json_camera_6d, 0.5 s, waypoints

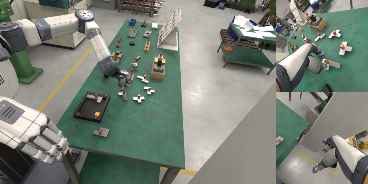R -228 117 378, -9 73 68, 98 18 -6, 96, tips 15 -12 123, 21 106 124, 4 106 125, -13 107 122, -28 104 102. L -82 -26 928, -9 73 68, -55 53 -65, 25, tips 15 -27 124, 23 -67 125, 7 -67 125, -10 -40 66, -21 -39 59. Camera 677, 9 -73 -68
{"right": {"position": [-0.228, 0.117, 0.378], "rotation": [0.166, -0.659, 0.734, 0.982, 0.177, -0.063], "gripper": 0.096, "thumb": [0.015, -0.012, 0.123], "index": [0.021, 0.106, 0.124], "middle": [0.004, 0.106, 0.125], "ring": [-0.013, 0.107, 0.122], "little": [-0.028, 0.104, 0.102]}, "left": {"position": [-0.082, -0.026, 0.928], "rotation": [0.831, 0.430, -0.354, -0.549, 0.529, -0.647], "gripper": 0.025, "thumb": [0.015, -0.027, 0.124], "index": [0.023, -0.067, 0.125], "middle": [0.007, -0.067, 0.125], "ring": [-0.010, -0.040, 0.066], "little": [-0.021, -0.039, 0.059]}}

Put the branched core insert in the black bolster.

{"right": {"position": [-0.228, 0.117, 0.378], "rotation": [0.166, -0.659, 0.734, 0.982, 0.178, -0.063], "gripper": 0.096, "thumb": [0.015, -0.012, 0.123], "index": [0.021, 0.106, 0.124], "middle": [0.004, 0.106, 0.125], "ring": [-0.013, 0.107, 0.122], "little": [-0.028, 0.104, 0.102]}, "left": {"position": [-0.083, -0.009, 0.946], "rotation": [0.831, 0.429, -0.354, -0.549, 0.529, -0.647], "gripper": 0.009, "thumb": [0.015, -0.035, 0.124], "index": [0.023, -0.057, 0.125], "middle": [0.007, -0.058, 0.125], "ring": [-0.010, -0.040, 0.065], "little": [-0.021, -0.039, 0.059]}}
